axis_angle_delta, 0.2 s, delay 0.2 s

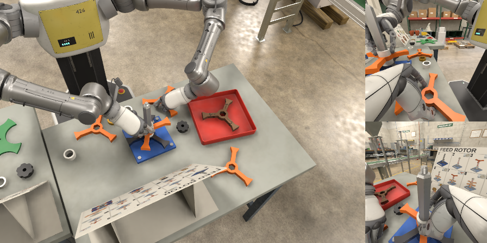R 642 100 103, -14 53 -84, 96 26 0, 22, tips 14 23 134, 17 73 135, 7 49 68, -12 47 60. L 502 229 18, -53 -9 -84, -16 99 0, 38, tips 13 -14 134, 16 -88 136, 7 -47 80, -11 -43 71. Base. Camera 1185 -99 997, -47 30 -83, 46 89 6

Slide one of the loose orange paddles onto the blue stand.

right position: 0.0 0.0 -0.1; rotation: -0.31 -0.95 0.09 0.1; gripper: 2.3; thumb: 0.0 -0.1 0.0; index: 0.0 0.0 -0.1; middle: 0.0 -0.1 0.1; ring: 0.0 -0.1 0.0
left position: 0.0 0.0 -0.1; gripper: 3.2; thumb: 0.0 -0.2 0.0; index: 0.0 0.8 0.0; middle: 0.0 0.0 0.0; ring: 0.0 0.0 -0.1
base: 0.0 0.0 0.0
